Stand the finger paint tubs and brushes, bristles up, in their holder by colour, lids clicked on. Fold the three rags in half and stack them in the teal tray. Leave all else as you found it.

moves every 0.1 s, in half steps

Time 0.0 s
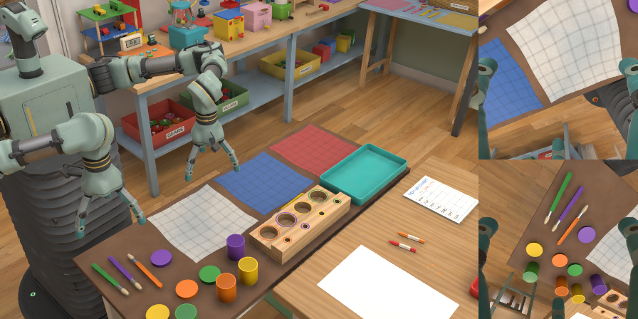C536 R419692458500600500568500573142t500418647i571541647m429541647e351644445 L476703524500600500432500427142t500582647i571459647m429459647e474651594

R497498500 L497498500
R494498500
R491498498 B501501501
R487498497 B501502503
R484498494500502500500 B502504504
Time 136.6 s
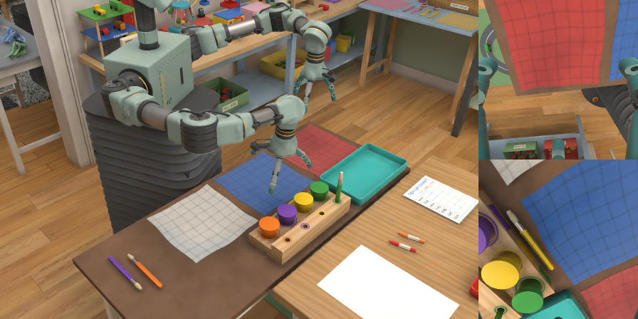C536 R528723541491599508525494597142t500392629i593554631m406554631e474660501 L563702620500600500460500408142t500582647i571459647m429459647e539651686

hold
hold
R502514501
R502526501
R499538502
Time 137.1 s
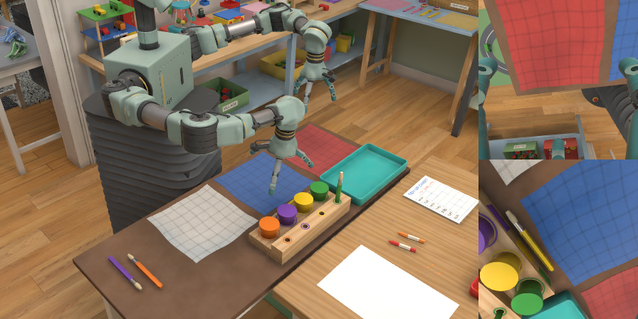C536 R528725541491599508525494597142t500391627i595555629m404555629e475661501 L563702620500600500460500408142t500582647i571459647m429459647e539651686

R500540503
R499540502
R500540503
R500540503
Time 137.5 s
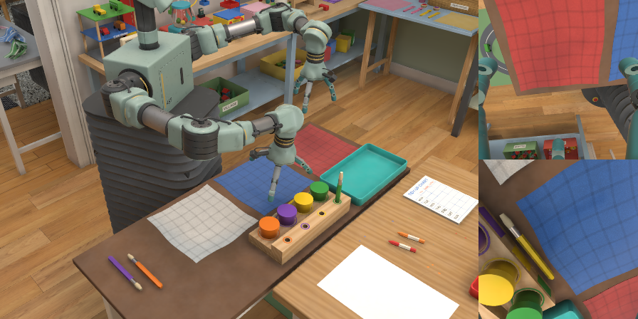C536 R528732541491599508525494597142t500391627i595555629m404555629e475666501 L563702620500600500460500408142t500582647i571459647m429459647e539651686

R500540503
R500538503
R500540503
R500540503
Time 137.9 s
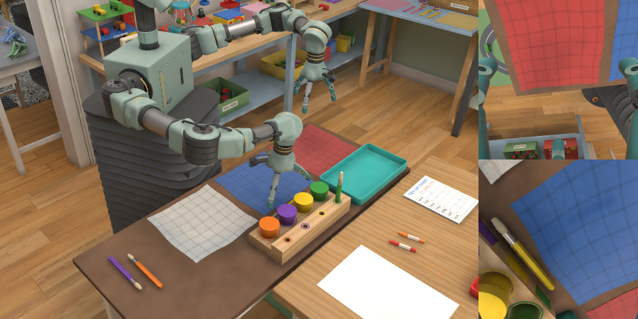C536 R527738541491599508525494597142t500391627i595555629m404555629e475670501 L563702620500600500460500408142t500582647i571459647m429459647e539651686

R500540503
R500536503
R500530503
hold
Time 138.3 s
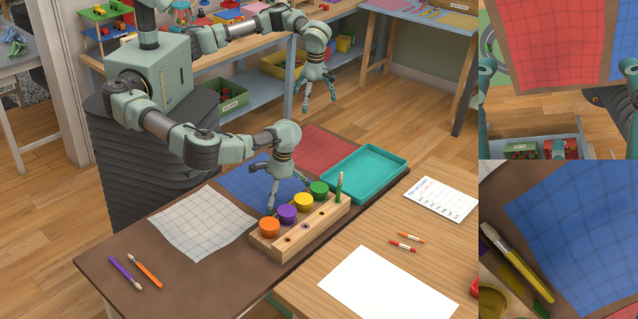C536 R527745542491599508525494597142t500391627i595555629m404555629e475674501 L563702620500600500460500408142t500582647i571459647m429459647e539651686

R502510501
hold
hold
hold
R503504500
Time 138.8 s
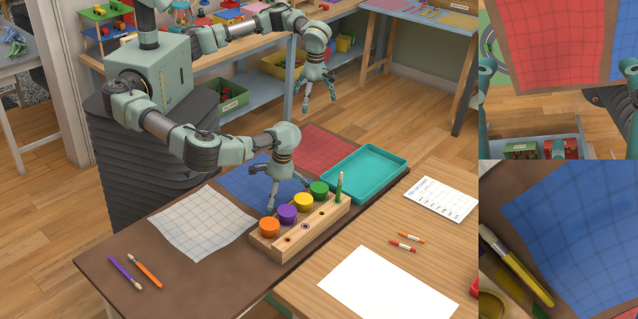C536 R527746542491599508525494597142t500391627i595555629m404555629e475675501 L563702620500600500460500408142t500582647i571459647m429459647e539651686

R503508500
R503512500
R503514500
R503514500
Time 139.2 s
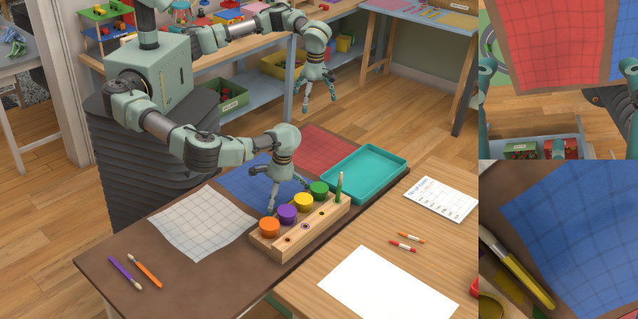C536 R527747542491599508525494597142t500391627i595555629m404555629e475676501 L563702620500600500460500408142t500582647i571459647m429459647e539651686

R503514500
R503514500
R503514500
R503514500500498500500
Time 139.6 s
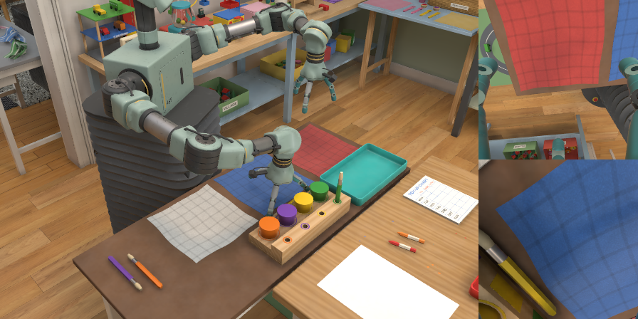C536 R527750541491599508525494597142t500391627i595555629m404555629e475677502 L563702620500600500460500408142t500582647i571459647m429459647e539651686

R503512500
R503508500
hold
hold
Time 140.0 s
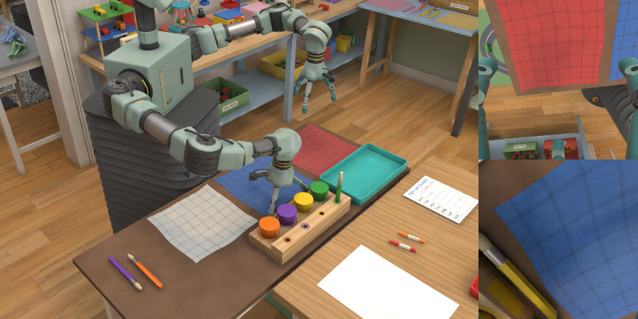C536 R527751541491599508525494597142t500391627i595555629m404555629e475678502 L563702620500600500460500408142t500582647i571459647m429459647e539651686

hold
Rt500505504i495497504m505497504
hold
Ri495497503m504498503
Rt500503502i500500499m499500499
Rt500506503i497498502m503498502
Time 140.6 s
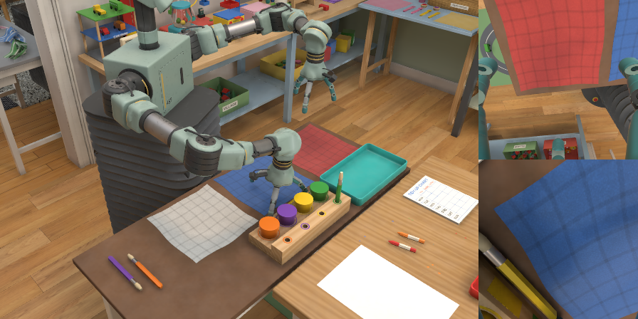C536 R527751541491599508525494597142t500395631i590552633m409553632e475678502 L563702620500600500460500408142t500582647i571459647m429459647e539651686

Rt500502501i499500500m502499501
Rt500502501i497498502
Rt500503503i494496505m504498504
Rt500499500i501501499m501500500
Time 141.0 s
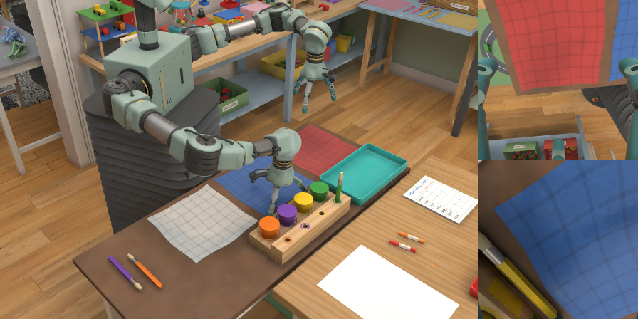C536 R527751541491599508525494597142t500400634i586550635m411552634e475678502 L563702620500600500460500408142t500582647i571459647m429459647e539651686

hold
hold
Ri502501499
hold
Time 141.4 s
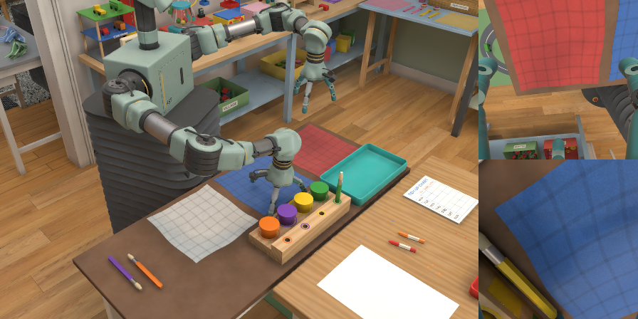C536 R527751541491599508525494597142t500398633i588551634m412551634e475678502 L563702620500600500460500408142t500582647i571459647m429459647e539651686

R500502500
R495500496
R492500491
R488500487m499500500
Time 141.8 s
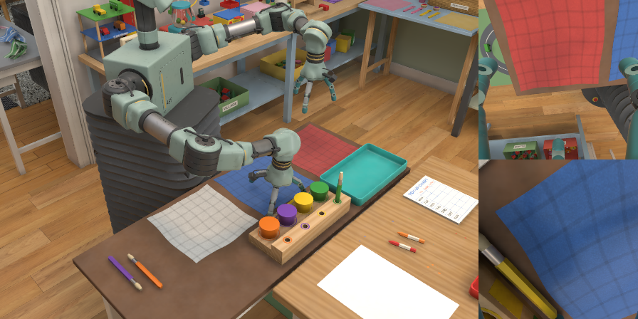C536 R527751541491599508525494597142t500398633i589551633m412551634e474678501 L563702620500600500460500408142t500582647i571459647m429459647e539651686

R488500487
R488500487
R488500487
R488500487
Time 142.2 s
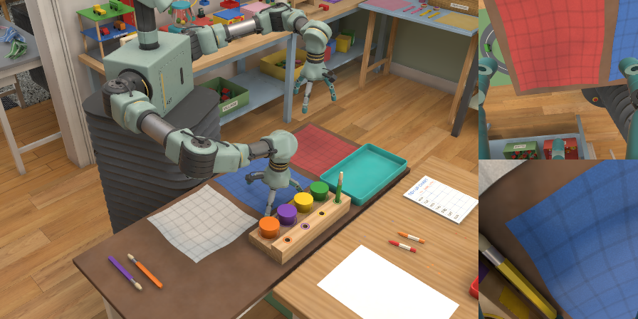C536 R524751538491599508525494597142t500398633i589551634m411552633e472678499 L563702620500600500460500408142t500582647i571459647m429459647e539651686

R486500485
R486500485
R486500485
R488500487
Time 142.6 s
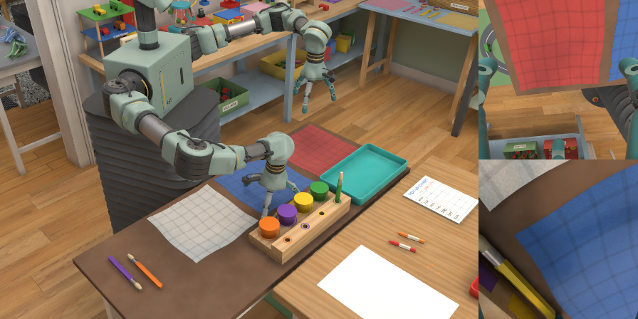C536 R521751535491599508525494597142t500398633i589551634m411552633e469677496 L563702620500600500460500408142t500582647i571459647m429459647e539651686

R488500487
R488500487
R489500488
hold
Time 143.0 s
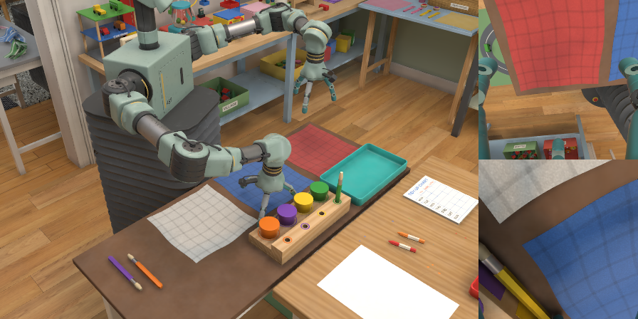C536 R519751533491599508525494597142t500398633i589551634m411552633e467677494 L563702620500600500460500408142t500582647i571459647m429459647e539651686

R497500497
hold
hold
hold
R508496507497502503500
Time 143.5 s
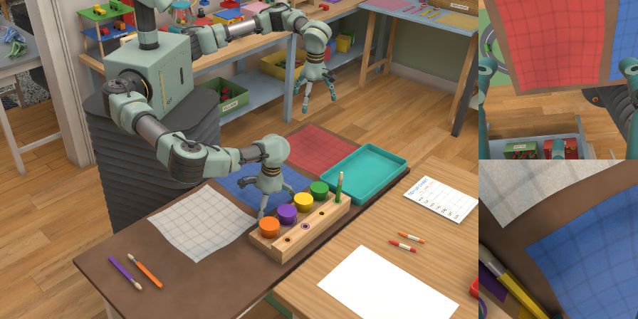C536 R518751533491599508525494597142t500398633i589551634m411552633e466677493 L563702620500600500460500408142t500582647i571459647m429459647e539651686

R511492512495502506500
R517490517492504509500
R517490517489504509500
R518490519489504509500
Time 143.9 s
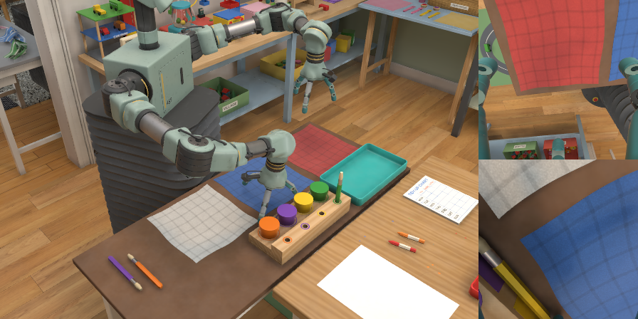C536 R520749535487599504527500596142t500398633i589551634m411552633e470675497 L563702620500600500460500408142t500582647i571459647m429459647e539651686

R517490517489502509500
R517490514491502511500
R516490512491502511500
R516492506491502511500
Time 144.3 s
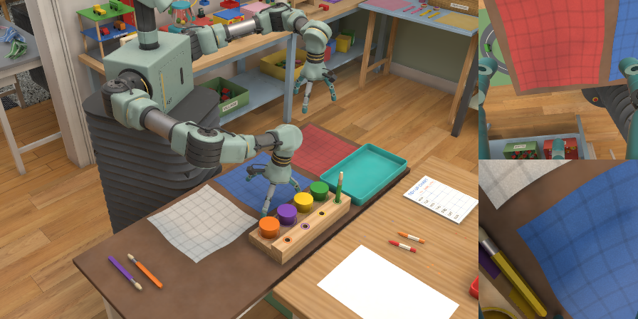C536 R523747537481598499528507596142t500398633i589551634m411552633e476673503 L563702620500600500460500408142t500582647i571459647m429459647e539651686

R516492500489504509500
R515494498491504508500
R513494498492502506500
R510496498
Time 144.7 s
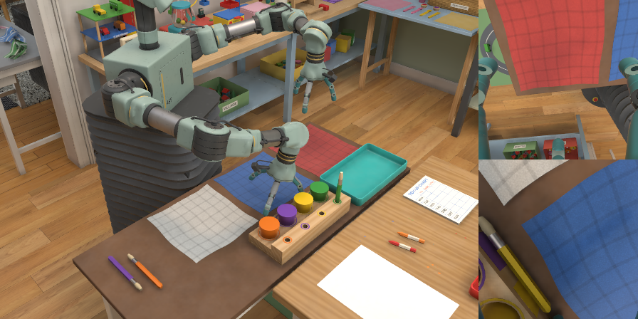C536 R525746536476597494529513595142t500398633i589551634m411552633e480671507 L563702620500600500460500408142t500582647i571459647m429459647e539651686

R506498500497500503500
hold
hold
hold
R494500495
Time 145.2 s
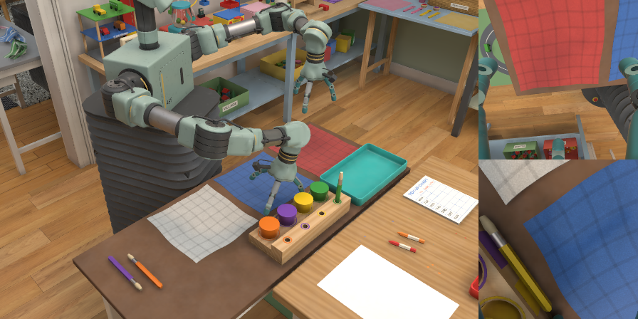C536 R525746536476597493529514595142t500398633i589551634m411552633e481670509 L563702620500600500460500408142t500582647i571459647m429459647e539651686

R488500487
R480500480
R479502479
R480502480
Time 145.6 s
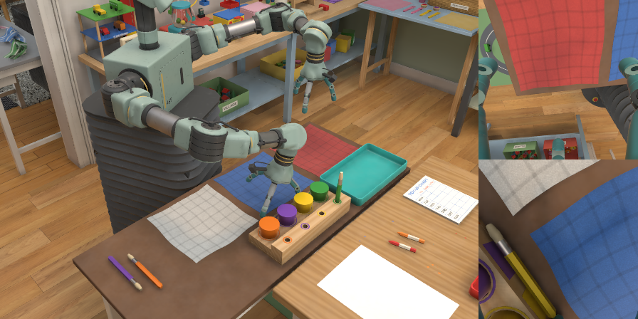C536 R521746533476597493529514595142t500398633i589551634m411552633e479670505 L563702620500600500460500408142t500582647i571459647m429459647e539651686

R480502480
R480500480
R479500479
R479500479
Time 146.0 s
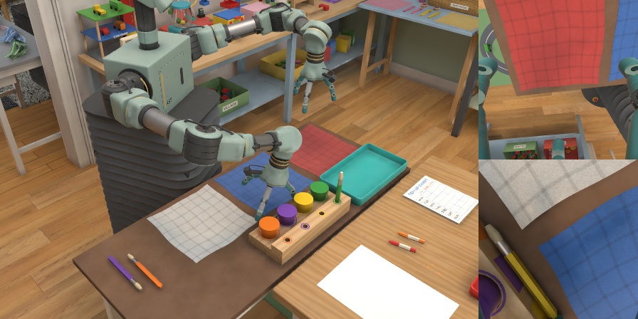C536 R518746529476597493529514595142t500398633i589551634m411552633e475670501 L563702620500600500460500408142t500582647i571459647m429459647e539651686

R479500479
R480500480
R480500480
R480500480
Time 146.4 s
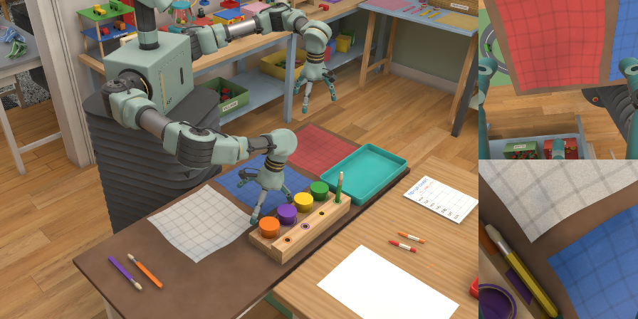C536 R514746526476597493529514595142t500398633i589551634m411552633e471669498 L563702620500600500460500408142t500582647i571459647m429459647e539651686

R477500480
R477500480
R477500480
R480502480
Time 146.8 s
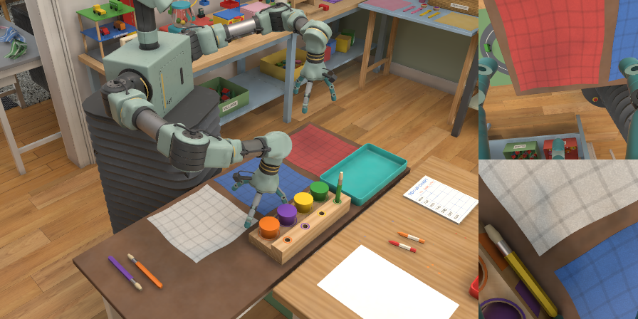C536 R510746522476597493529514595142t500398633i589551634m411552633e467669494 L563702620500600500460500408142t500582647i571459647m429459647e539651686

R480502480
R480502480
R480500480
R480500480
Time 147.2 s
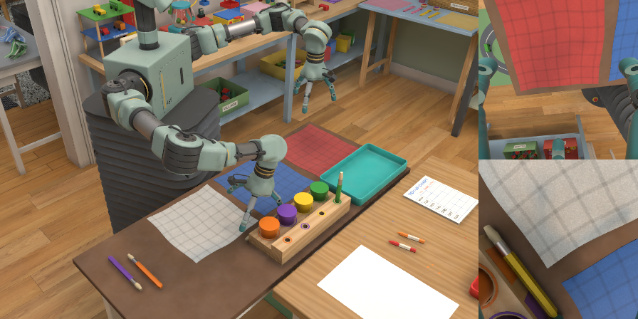C536 R506746519476597493529514595142t500398633i589551634m411552633e463669491 L563702620500600500460500408142t500582647i571459647m429459647e539651686

R482500481
R488500487
hold
hold
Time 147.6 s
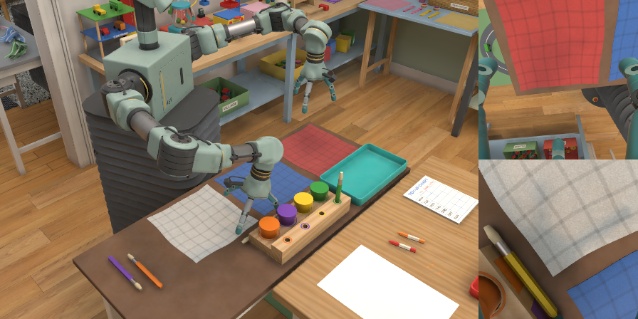C536 R504746516476597493529514595142t500398633i589551634m411552633e461668489 L563702620500600500460500408142t500582647i571459647m429459647e539651686

hold
R495500493
R488500487
R482500481
R480500480
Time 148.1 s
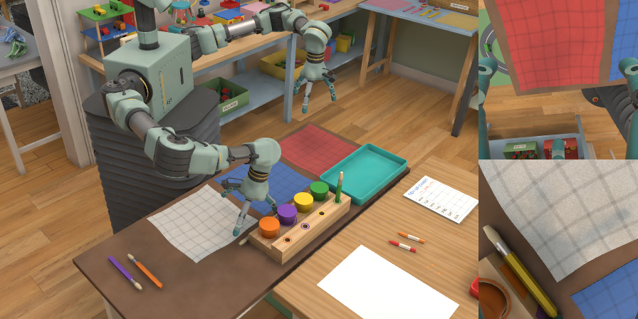C536 R501746514476597493529514595142t500398633i589551634m411552633e458668488 L563702620500600500460500408142t500582647i571459647m429459647e539651686

R482500481
R480500480
R482500481
R480502480
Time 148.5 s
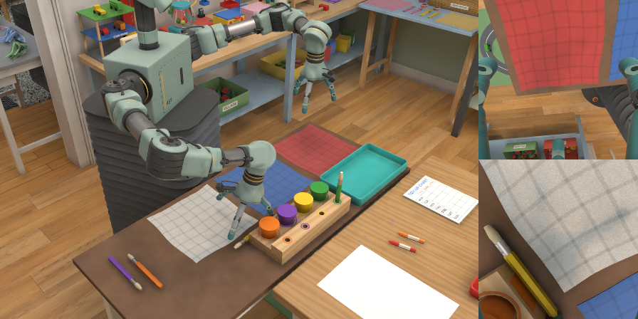C536 R498746511476597493529514595142t500398633i589551634m411552633e454668485 L563702620500600500460500408142t500582647i571459647m429459647e539651686

R480502480
R480502480
R480500480
R480500483
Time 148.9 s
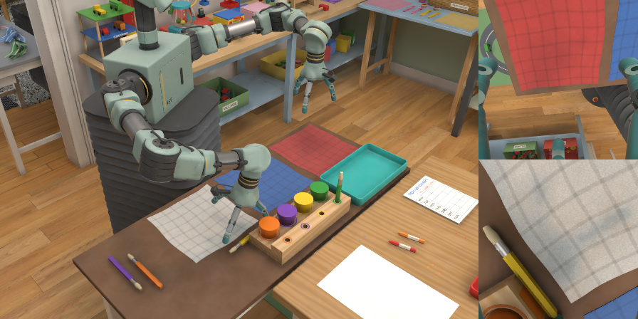C536 R494746507476597493529514595142t500398633i589551634m411552633e450668483 L563702620500600500460500408142t500582647i571459647m429459647e539651686

R479500482
R480500480
R480500480
R480500480
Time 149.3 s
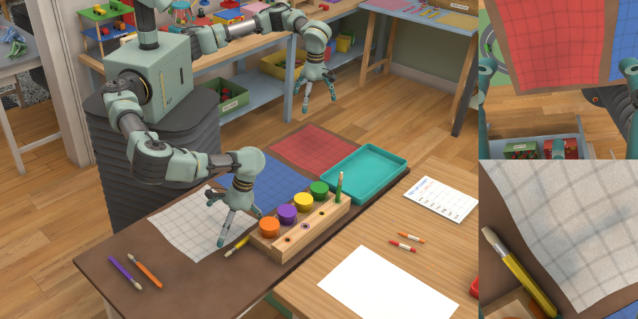C536 R491746504476597493529514595142t500398633i589551634m411552633e446667481 L563702620500600500460500408142t500582647i571459647m429459647e539651686

R482500481
R482500481
R483500483
R485500484
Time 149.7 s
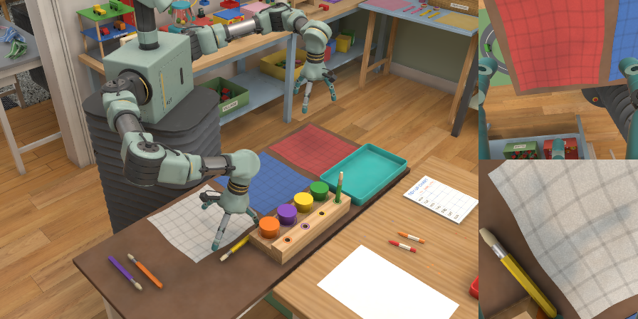C536 R487746500476597493529514595142t500398633i589551634m411552633e442667479 L563702620500600500460500408142t500582647i571459647m429459647e539651686

R491500489
hold
R500500500
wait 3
R503486503501500498500
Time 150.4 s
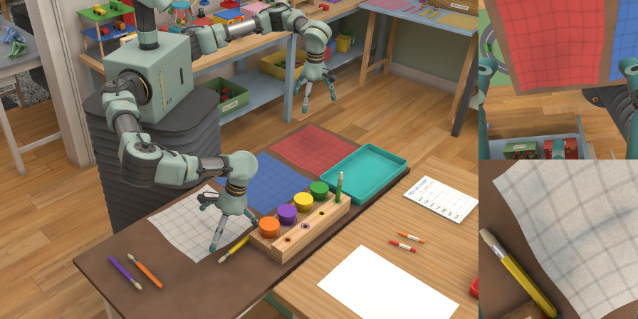C536 R485746499476597493529514595142t500398633i589551634m411552633e440667478 L563702620500600500460500408142t500582647i571459647m429459647e539651686

R505472504503498497500
R505458504504494493500
R503454503505490488500
R500454500505488486500
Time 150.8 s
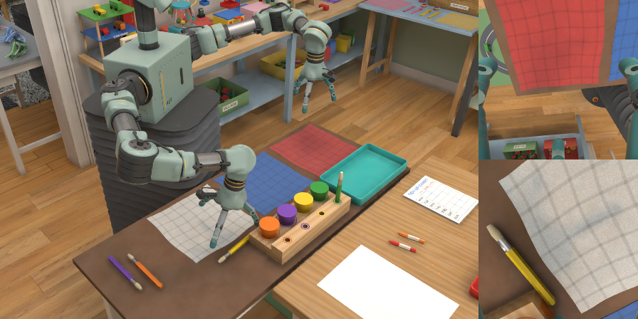C536 R486740500479598494527511596142t500398633i589551634m411552633e437664478 L563702620500600500460500408142t500582647i571459647m429459647e539651686

R498454499506488484500
R498456499506488484500
R501456498506488484500e447484488
R500462500505490486500e453486491
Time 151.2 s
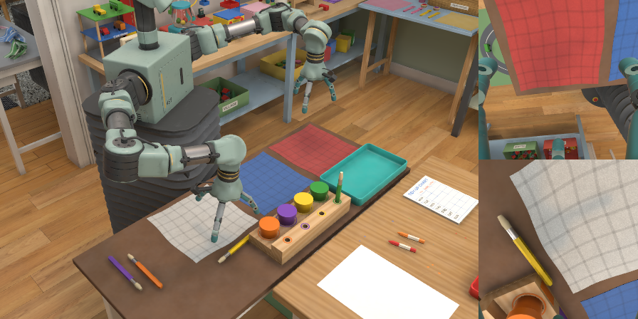C536 R486733499490599497521505598142t500398633i589551634m411552633e430661476 L563702620500600500460500408142t500582647i571459647m429459647e539651686

R500470500505492488500e463486494
R500482500e474492496
Re484502497
hold
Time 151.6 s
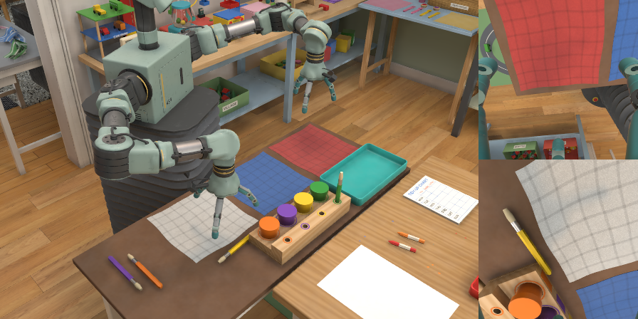C536 R485729499495600498517502598142t500398633i589551634m411552633e426659475 L563702620500600500460500408142t500582647i571459647m429459647e539651686

R503500503500500500500
hold
R502500501
Rt500503502i497498502m503498502
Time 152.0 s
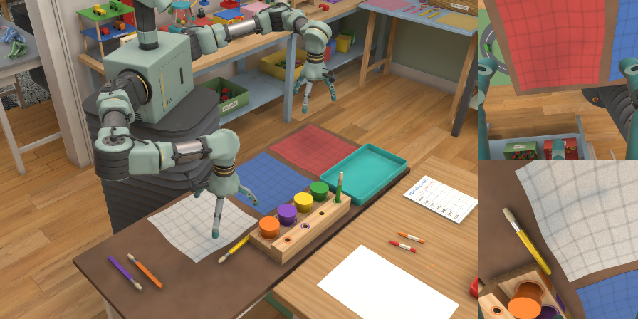C536 R485729499495600498517502598142t500398633i589551634m411551633e426660475 L563702620500600500460500408142t500582647i571459647m429459647e539651686

Rt500509507i492495507m509495507
Rt500514510i489494509m511494509
Rt500515510i490494508m510494508
Rt500512507i488493508m511493508
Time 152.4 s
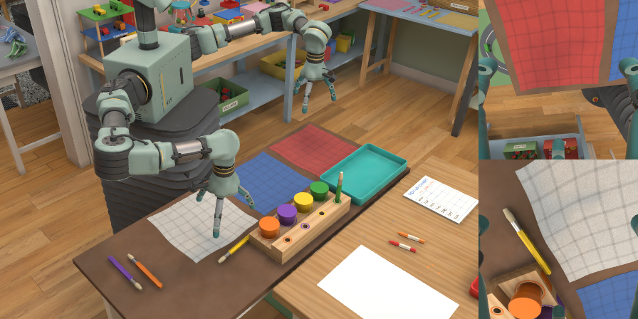C536 R485729499495600498517502598142t500413644i578545642m422545642e425660475 L563702620500600500460500408142t500582647i571459647m429459647e539651686

hold
hold
Rt500502501
R503500500500498500500t500504500i496498500m505498500
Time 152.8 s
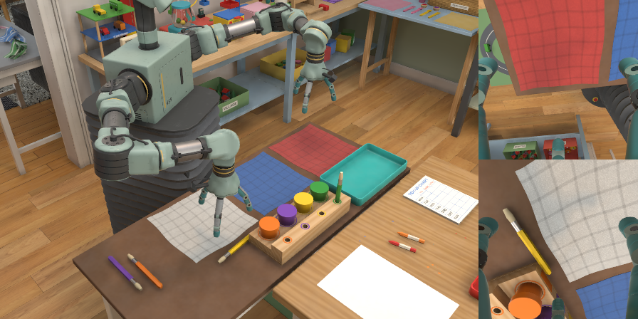C536 R485729499495600498517502598142t500419647i571541647m429541647e425660475 L563702620500600500460500408142t500582647i571459647m429459647e539651686

R504500498500494500500t500512500i490494500m511494500
R508500494500486500500i490494500
R509500489500480500500t500510500i490495500m509495500
R512500486500474500500t500506500i491495500m509494500
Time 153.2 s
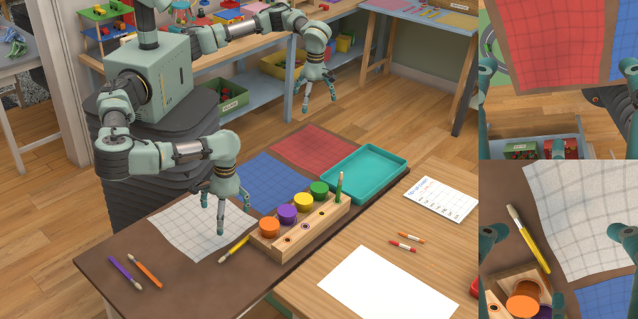C536 R486729498495600498511502599122t500431647i560535647m440535647e426659475 L563702620500600500460500408142t500582647i571459647m429459647e539651686

R512500486501472498500t500505500i491495500m510494500
R512500486501472498500t500505500i491494500m510495500
R512500486501472498500t500506500i491494500m510495500
R512500484501472498500t500507500i490494500m510494500
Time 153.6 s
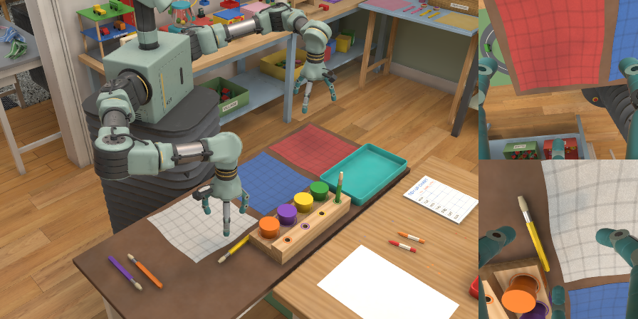C536 R488729496496600498494501600100t500438647i549528647m452528647e426659475 L563702620500600500460500408142t500582647i571459647m429459647e539651686

R510500485500472500500t500508500i490495500m510494500
R510500485500472500500t500508500i490494500m510494500
R512500486500472500500t500509500i490494500m510494500
R513500485501470498500t500508500i490494500m511494500
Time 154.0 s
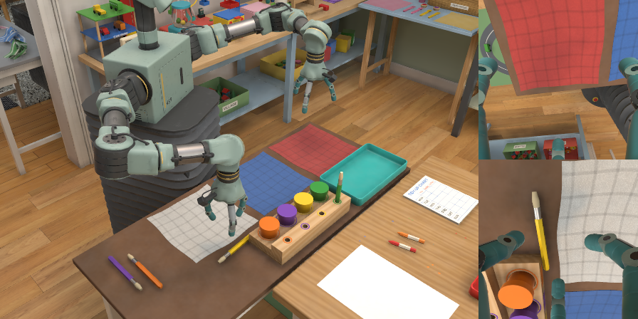C536 R489729492497600498476501597072t500450647i536520647m465520647e426659475 L563702620500600500460500408142t500582647i571459647m429459647e539651686

R513500485501470498500t500510500i489494500m511494500
R512500484501470498500t500512500i489494500m511494500
R510500485501472498500t500512500i490494500m505497500
R512500486500472500500t500513500i495497500m505497500
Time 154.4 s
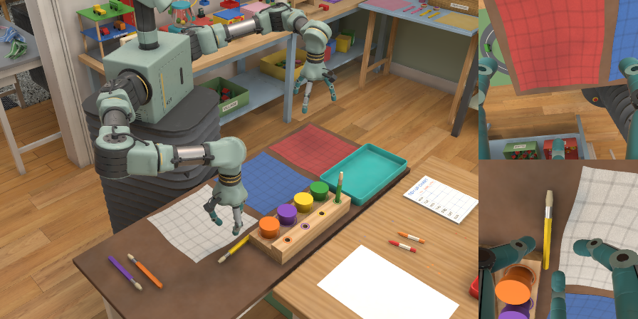C536 R491729490498600499459500591046t500463647i524514647m475515647e426658475 L563702620500600500460500408142t500582647i571459647m429459647e539651686

R512500486500472500500t500513500i496498500m504498500
R512502486500472500500t500502500i496498499m504497499
R511510488501472498500t500504498i492495497m509495497
R508522491501472498500t500502499i498499499m502499499
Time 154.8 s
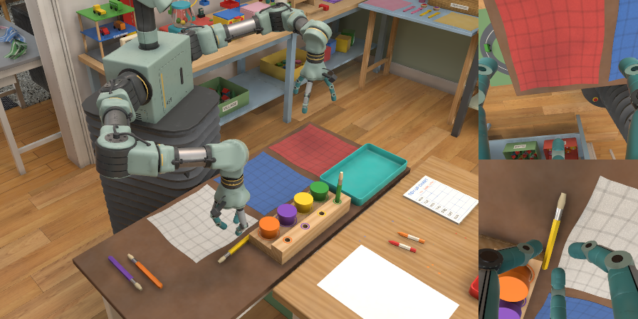C536 R493729487499600499444500583031t500472646i518510645m482511645e427658475 L563702620500600500460500408142t500582647i571459647m429459647e539651686

R505540494501472498500t500507499i496498499m504498499
R503552497501472498500t500506499i497498499m504498499e501518498
R501556498500474500500t500501501i504502501m497502501e501520498
R502550501500478500500t500499501
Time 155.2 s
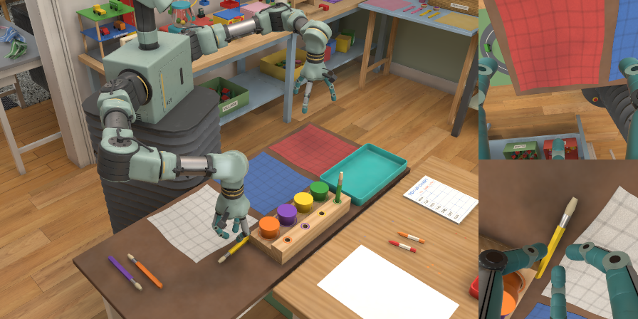C536 R493737486500600500433500574024t500477645i516509645m484510645e428661475 L563702620500600500460500408142t500582647i571459647m429459647e539651686

R502538501500484500500
R502526501501490498500
hold
R502506501
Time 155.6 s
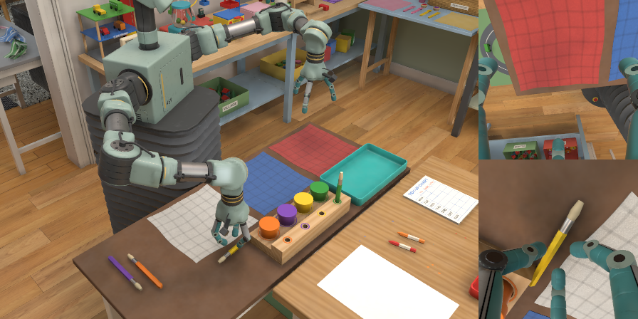C536 R493742486500600500427500569032t500476646i521512646m479512646e428663475 L563702620500600500460500408142t500582647i571459647m429459647e539651686

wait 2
R503506503
R502512501
R502518501500498500500
R502520501
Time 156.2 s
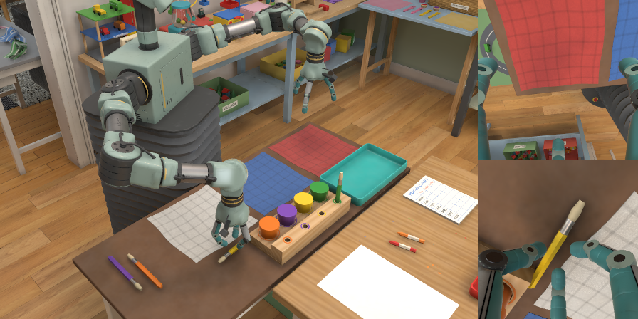C536 R493744487500600500427500568033t500476646i521512646m479512646e428664475 L563702620500600500460500408142t500582647i571459647m429459647e539651686

R502520501
R503520503
R504518501
R503518503
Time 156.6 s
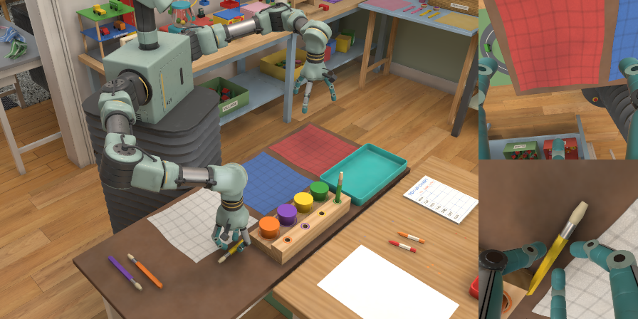C536 R493747487500600500427500568033t500476646i521512646m479512646e429666475 L563702620500600500460500408142t500582647i571459647m429459647e539651686

R502518501499498502500
R502516501
R502512501
R502506501500500500500
